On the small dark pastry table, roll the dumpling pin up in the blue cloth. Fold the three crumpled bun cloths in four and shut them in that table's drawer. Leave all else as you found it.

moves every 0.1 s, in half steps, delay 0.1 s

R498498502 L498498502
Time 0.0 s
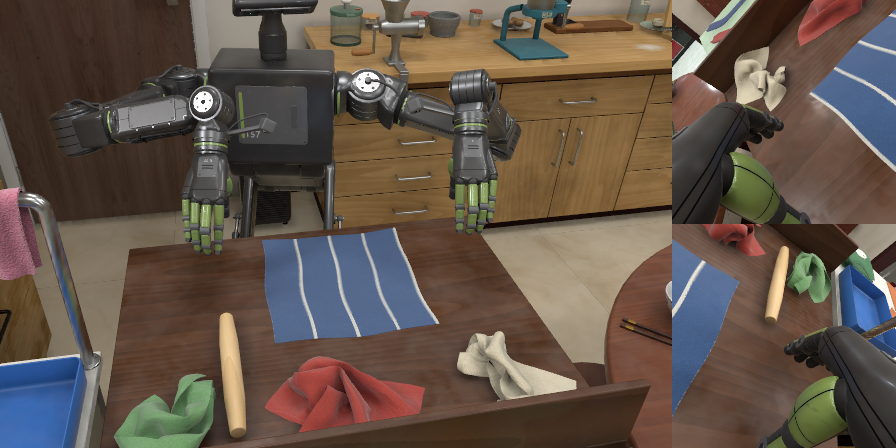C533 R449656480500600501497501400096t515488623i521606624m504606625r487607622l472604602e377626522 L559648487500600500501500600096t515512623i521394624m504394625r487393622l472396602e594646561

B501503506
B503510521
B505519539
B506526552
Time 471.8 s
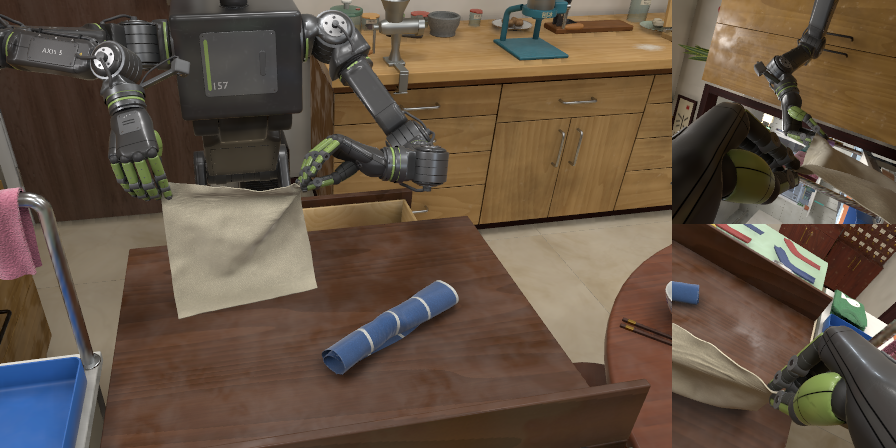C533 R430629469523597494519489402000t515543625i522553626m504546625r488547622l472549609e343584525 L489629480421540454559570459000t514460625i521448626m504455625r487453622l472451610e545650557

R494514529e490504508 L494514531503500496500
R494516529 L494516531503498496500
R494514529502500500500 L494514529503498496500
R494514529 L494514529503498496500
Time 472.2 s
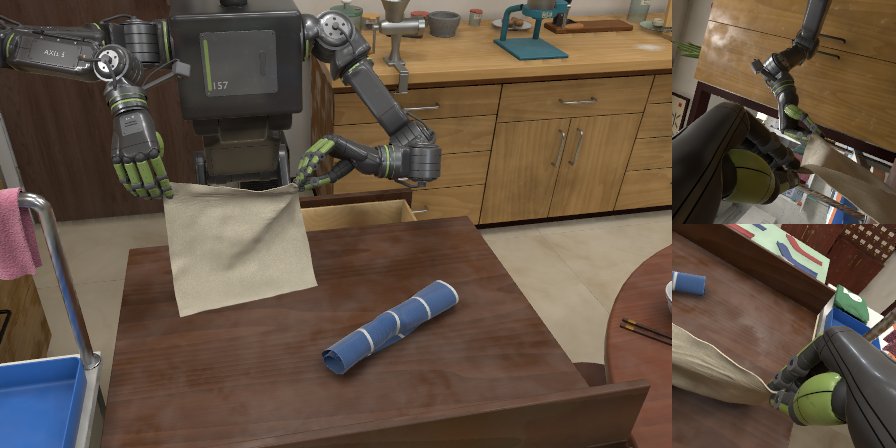C533 R429632475523597494519489402000t515543625i522553626m504546625r488547622l472549609e340585527 L488633486423543454562569462000t514460625i521448626m504455625r487453622l472451610e547653564

R494514529 L494514529501498496500
R495516527 L494514529501498496500
R496516528 L496514530503498496500
R496516528 L494516529503500496500e515502527
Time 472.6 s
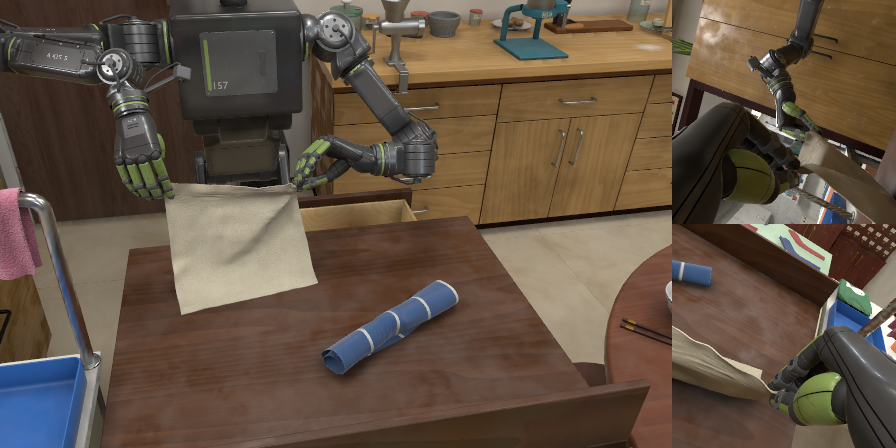C533 R427636480522597494519490402000t515543625i522553626m504546625r488547622l472549609e338587528 L487636492425546453564567464000t514460625i521448626m504455625r487453622l472451610e549655570

R494516529 L494516529503500495500e515500527
R494516529 L494516529503498495500
R494516529 L494516529503498496500
R495516527502498500500 L495514527503498496500
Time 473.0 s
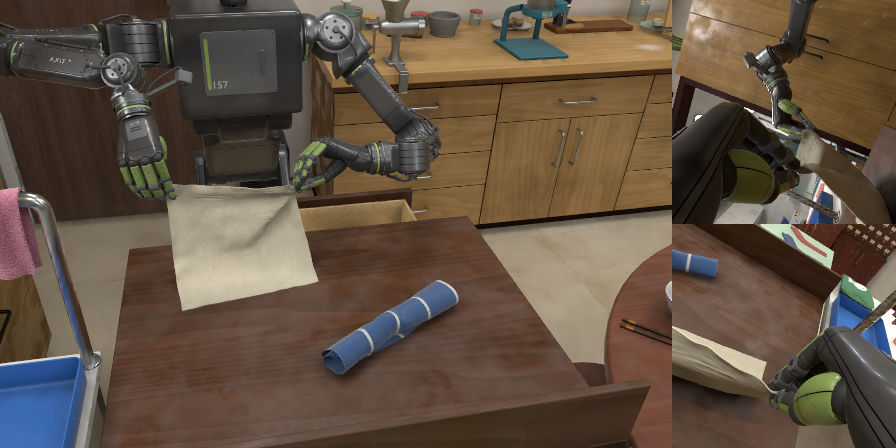C533 R426640486522597494519490402000t515543625i522553626m504546625r488547622l472549609e336589530 L485641498427550453567566466000t514460625i521448626m504455625r487453622l472451610e552656576

R495518527 L495514527503498496500
R495518527 L495516527503498495500
R495516527 L494518529
R495514525 L495516527501498496500
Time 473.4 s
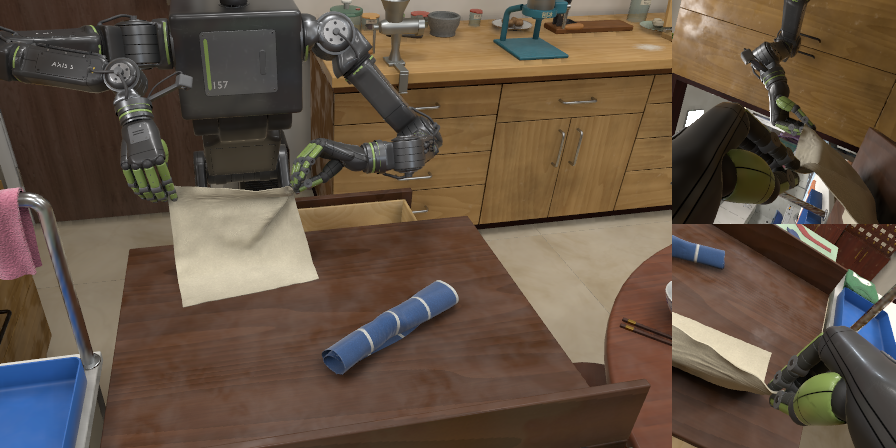C533 R425644492522597495520491402000t515543625i522553626m504546625r488547622l472549609e334591531 L484644504429553453570564468000t514460625i521448626m504455625r487453622l472451610e554657582

R496514522 L495512524501498496500
R496510518 L496508518
R497506514 L497508514502500498500
R498504508
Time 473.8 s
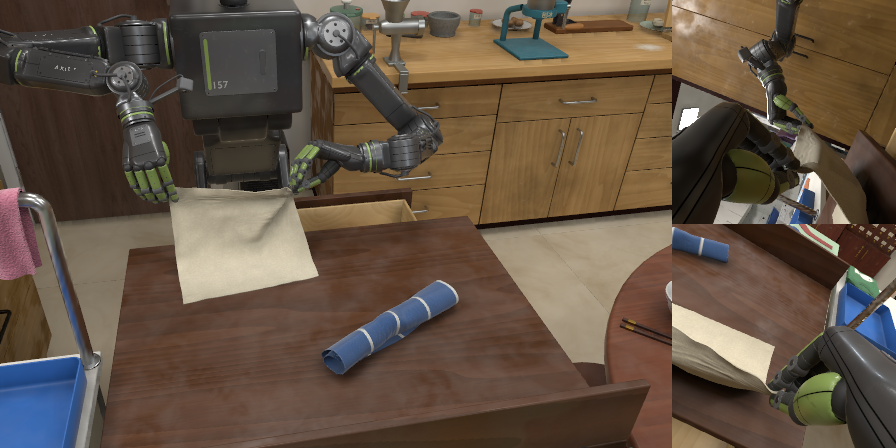C533 R424647496522597495520491402000t515543625i522553626m504546625r488547622l472549609e333593532 L483647508431555453571563470000t514460625i521448626m504455625r487453622l472451610e555658587

hold
hold
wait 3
R503498496 L502498498500498498500
R504498491502500500500e509490494 L503500495501498496500
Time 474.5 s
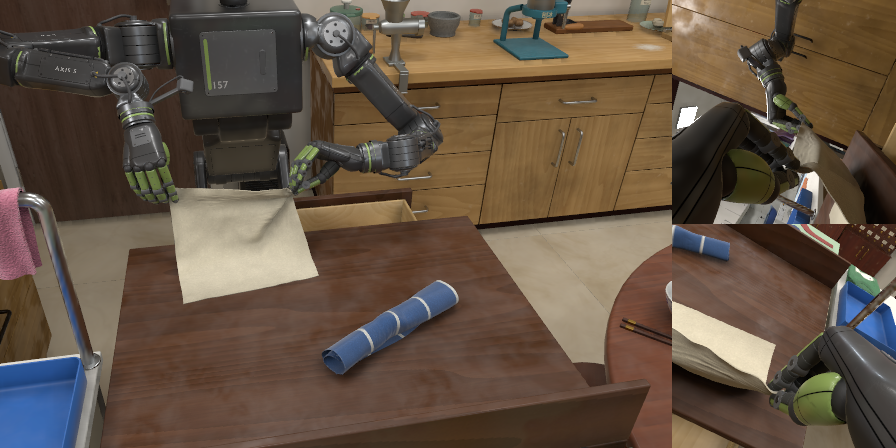C533 R424648496522597496520491402000t515543625i522553626m504546625r488547622l472549609e333594533 L483648508431556454571563470000t514460625i521448626m504455625r487453622l472451610e555658587

R505500485 L504504491503498495500
R506500479502498500500 L504504489505496493500
R509502475502498500500 L505506485506496491500
R510504471502498500500 L504508482506496491500
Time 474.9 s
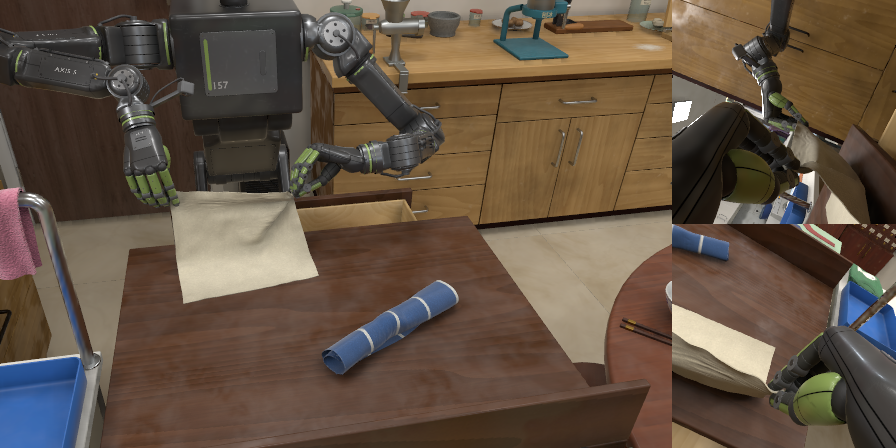C533 R425648493522598497520492402000t515543625i522553626m504546625r488547622l472549609e334592531 L484649506434559453574561473000t514460625i521448626m504455625r487453622l472451610e556657586

R510506471504498501500 L504508480508496491500
R507504473504498501500 L506506481508496491500
R507504473502496502500 L505508483506496491500e507486485
R509506473 L505508483505496493500e505486485
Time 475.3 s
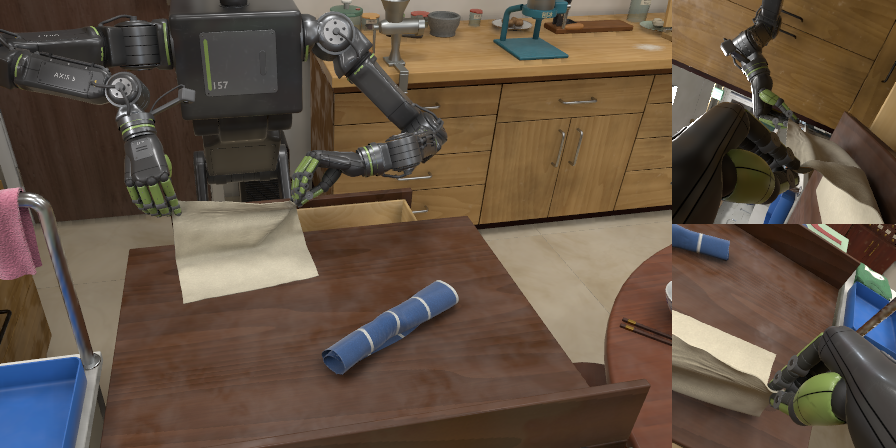C533 R427649487521598500522495403000t515543625i522553626m504546625r488547622l472549609e337592528 L485651502440566455579557479000t514460625i521448626m504455625r487453622l472451610e556655582

R509510473502498500500 L506510481507496493500
R509510473502498500500 L506510479507496493500
R507512473502498502500 L504512480508498491500
R507512475502496502500 L504512480506498491500
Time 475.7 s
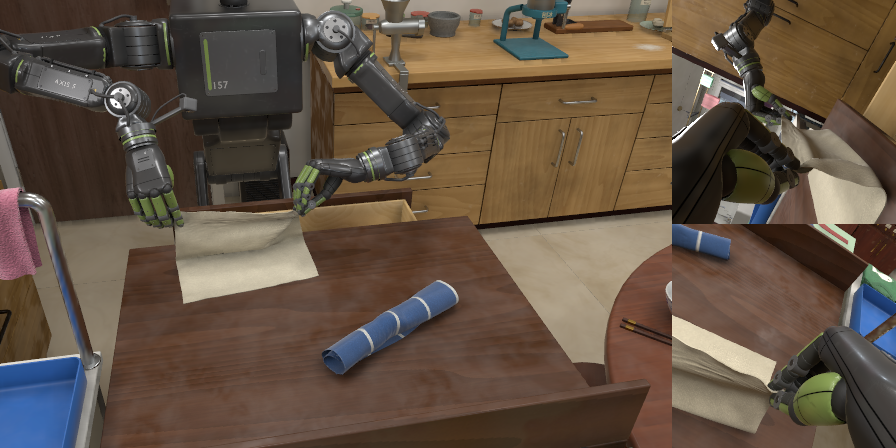C533 R429652481521598502524497403000t515543625i522553626m504546625r488547622l472549609e340592525 L487654497445571457582554484000t514460625i521448626m504455625r487453622l472451610e557652578

R507512475 L506510481506496491500
R507512475502498500500e517496487 L506512481508496491500
R507514475504498503500 L506512481507498493500
R507514475502498502500 L504512480505498493500
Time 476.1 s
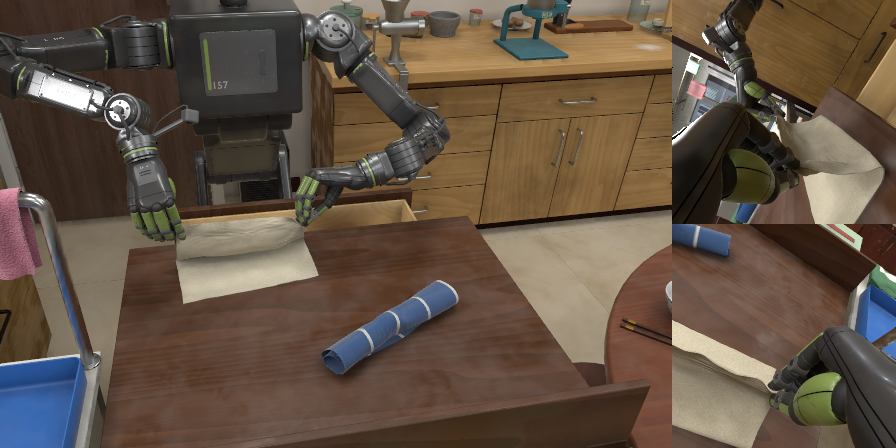C533 R431655475520598504526499404000t515543625i522553626m504546625r488547622l472549609e344593522 L488657493450577460586549488000t514460625i521448626m504455625r487453622l472451610e556650573

R509516477502498502500 L504514480506496491500
R506516479502498502500 L504514482508494491500
R506518479502496500500 L504514482507496493500
R506518479 L504516482507496493500
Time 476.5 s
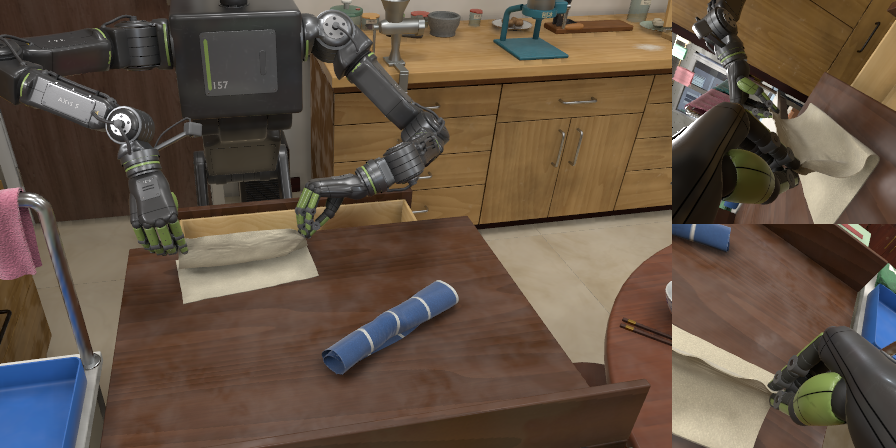C533 R433659469517598506528501404000t515543625i522553626m504546625r488547622l472549609e348593519 L489661488456582463589545493000t514460625i521448626m504455625r487453622l472451610e555649569

R508520481502498502500 L506516481507496493500
R508522481 L505516483508496491500
R505522483502498502500 L503516484508496491500
R503522484 L503518484507496493500
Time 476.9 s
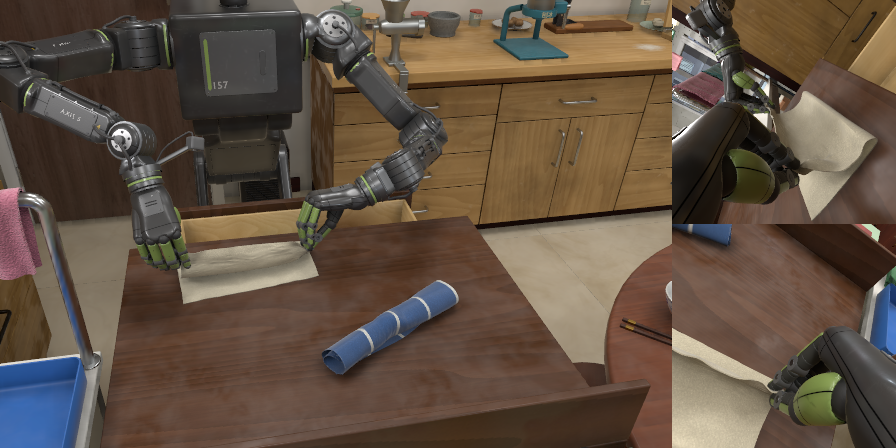C533 R434664465516598508530503405000t515543625i522553626m504546625r488547622l472549609e352595516 L490665484461586467591541498000t514460625i521448626m504455625r487453622l472451610e553648565

R505522485500498500500 L503518486507496493500
R505524487 L503516486505494493500
R502524490 L502516488505494493500
R502522492 L502514492505496495500
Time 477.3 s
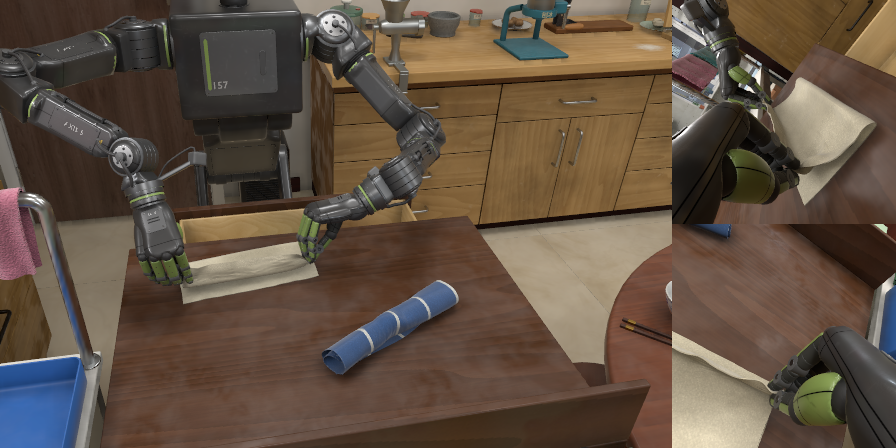C533 R435669461516598509531504405000t515543625i522553626m504546625r488547622l472549609e355598514 L491669480467590471593536504000t514460625i521448626m504455625r487453622l472451610e551647562

R501516494e514504493 L501510494505498497500
R503510496 L503508496503498496500
hold
R500500502 L500500502
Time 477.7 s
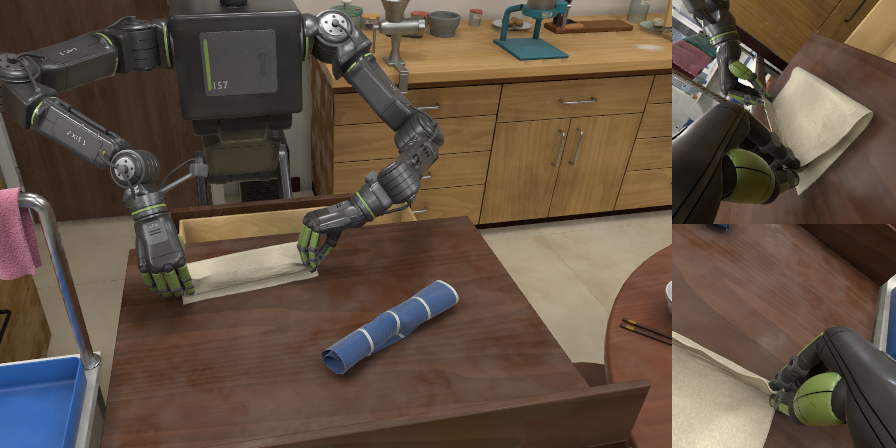C533 R436673459516598509531504405000t515543625i522553626m504546625r488547622l472549609e357599513 L492672479470592473594533507000t514460625i521448626m504455625r487453622l472451610e550647560

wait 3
Rt501510496m500498499 Li499509497
Rt501503498i499498499m500505500r499506501l499506501 Lt502494497i499503498m499495500r500495501l499495500
Rt500489500i499510500m500514501r499515501l498516501 Lt501506499i500490501m499488501r500489501l499488501
Rt501480500i499517500m499522500r500523500l499521500 Lt501514500i500484501m500476503r499481500l500481500
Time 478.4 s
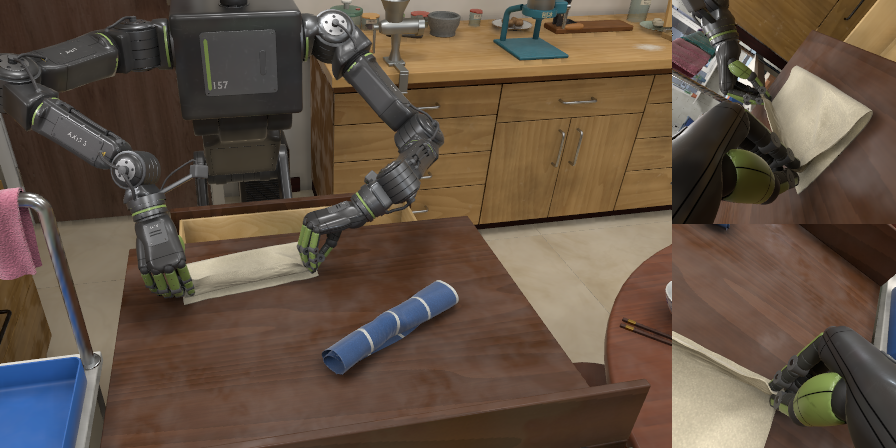C533 R436673459516598509531504405000t514543624i522553626m504547625r487548622l472550610e357600513 L492672479470592473594532507000t514460625i521448626m504454625r487452622l472450610e550647560

R500498502t500478500i499518500m500516500r500516499l500515499 Lt502514500i500483500m500481501r500487500l500486500
Rt500487500i500512499m500513500r501508499 Lr501492499l501494499
Ri500505499r501506499l501506499 Lt500504500i500496498r501495500l501495499
Ri500501499m500504500 Lt500501500
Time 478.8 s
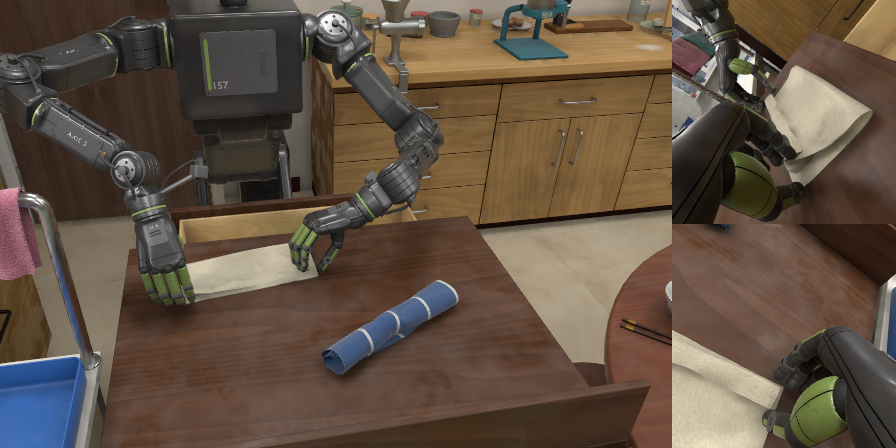C533 R436673459516598509531504405033t515522624i521571626m504568625r487569622l471570610e357600513 L492672479471592473594532507027t515474625i521433626m504432626r487435622l472433610e550647560

Rr500503500 Lr500497500
Ll500499500
hold
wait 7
R500492500 L502496502500500498500
